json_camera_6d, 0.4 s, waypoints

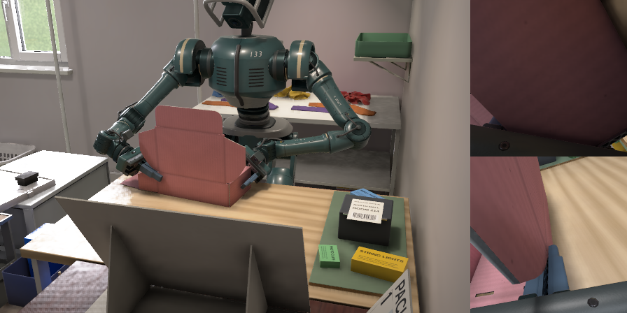R -229 60 1424, 84 50 -21, -41 32 -86, 2. L 6 61 1397, -47 39 -79, 70 71 -7, 55. Base. Camera 594, -2 -94 -34
{"right": {"position": [-0.229, 0.060, 1.424], "rotation": [0.359, -0.806, -0.471, -0.406, 0.319, -0.856], "gripper": 0.002}, "left": {"position": [0.006, 0.061, 1.397], "rotation": [-0.534, 0.589, 0.607, 0.700, 0.711, -0.074], "gripper": 0.055}, "base": [0.000, 0.000, 0.000]}

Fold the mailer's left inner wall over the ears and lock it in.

{"right": {"position": [-0.223, 0.059, 1.425], "rotation": [0.352, -0.815, -0.460, -0.383, 0.323, -0.865], "gripper": 0.000}, "left": {"position": [-0.002, 0.065, 1.403], "rotation": [-0.198, 0.705, 0.681, 0.853, 0.467, -0.234], "gripper": 0.055}, "base": [0.000, 0.000, -0.001]}
